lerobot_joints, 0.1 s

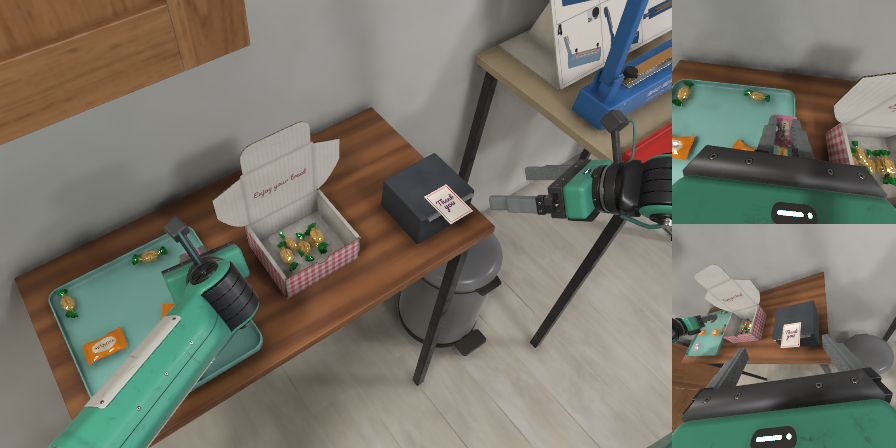R joints 43 56 -6 138 -112 88 49, 508 -279 980, 78 34 -53, 22 -93 -28, 110. L joints 110 39 -111 104 -127 57 76, 736 168 882, 78 -6 -62, -9 -100 -1, 21. Torso joints 411. Base. Camera 206 261 1651, 48 -33 -81, -56 -83 0
{"right_j1.pos": 43.3, "right_j2.pos": 56.3, "right_j3.pos": -5.5, "right_j4.pos": 138.0, "right_j5.pos": -111.7, "right_j6.pos": 88.2, "right_j7.pos": 49.4, "right_grip.pos": 100, "left_j1.pos": 110.4, "left_j2.pos": 39.2, "left_j3.pos": -110.5, "left_j4.pos": 103.8, "left_j5.pos": -127.2, "left_j6.pos": 57.0, "left_j7.pos": 75.7, "left_grip.pos": 19, "t1.pos": 411.0, "forward.pos": 0.0, "left.pos": 0.0, "turn_left.pos": 0.0}

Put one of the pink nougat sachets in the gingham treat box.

{"right_j1.pos": 43.4, "right_j2.pos": 56.3, "right_j3.pos": -5.6, "right_j4.pos": 137.9, "right_j5.pos": -111.7, "right_j6.pos": 88.2, "right_j7.pos": 49.3, "right_grip.pos": 100, "left_j1.pos": 111.6, "left_j2.pos": 34.7, "left_j3.pos": -108.9, "left_j4.pos": 104.5, "left_j5.pos": -122.0, "left_j6.pos": 60.3, "left_j7.pos": 75.8, "left_grip.pos": 19, "t1.pos": 410.7, "forward.pos": 0.0, "left.pos": -0.2, "turn_left.pos": 0.0}
